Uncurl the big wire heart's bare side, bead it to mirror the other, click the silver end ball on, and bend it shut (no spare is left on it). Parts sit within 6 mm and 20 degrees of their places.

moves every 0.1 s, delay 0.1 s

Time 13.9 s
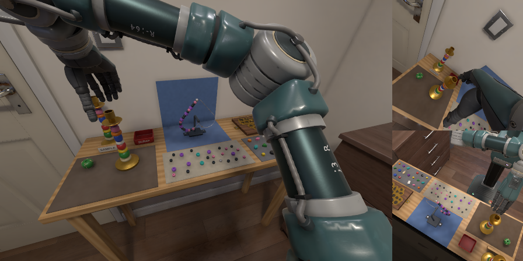C534 R442537329499600499469500595096t515488623i521606624m504606625r487607622l472604602e530514311 E482533

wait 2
Ri499500500m500491500r500498500
Ri497500500m500470494r500475500l501490505
Ri495500500m501447474r501445484l504460505
Ri495500500m502449453r502441459l507438483
Rm502470457r502462446l506448457
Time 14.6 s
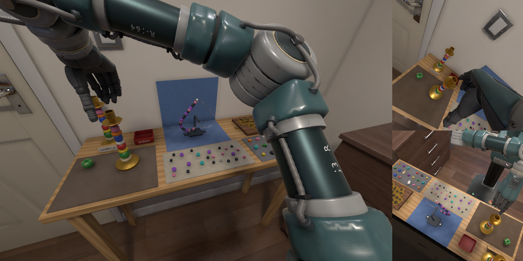C534 R442537329499600499469500595080t515488623i517605624m505562610r488564614l474577610e530514311 E482533

Rr501487462l503476456
Rr501499484l500498473
Rm500500498l500500493
Rr500500498l501500498
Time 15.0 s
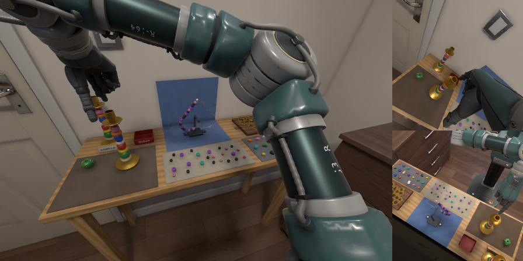C534 R442537329499600499469500595072t515488623i515605624m506543575r490540567l478539562e530514311 E482533

Rr500500499l501500498
Rl501500498
Rl500500499
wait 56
R500500499i500498501
R504500503t500506502i500488502
R510500507500499500500t500511501i500483499
R516499513t500511501i500486497
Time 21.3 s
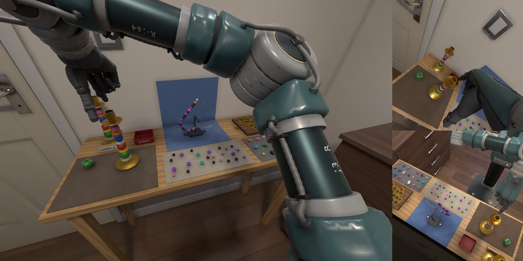C534 R443537330499600500469500595069t515489623i515602625m506544574r490540566l479538560e530514311 E482533

R521499516500499500500t500510500i500490490
R526499521500499500500t500509496i501490484
R530500524t500511489i501491487
R535499528500499500500t500512483i500497492
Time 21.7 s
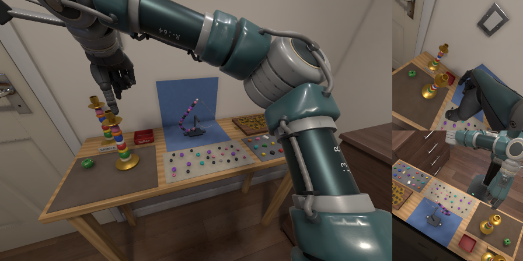C534 R451537337499600499468500595045t515503624i515581615m506544574r490540566l479538560e539516313 E482533

R538499531t500510486i500498498
R540499533501499499500t499501499i500497499m500500499r500500499l500501499
R539499533501499499500t500499500i500499500m500499500r500501500
R539499532500499500500t500500499i500499500m500499500r500501500
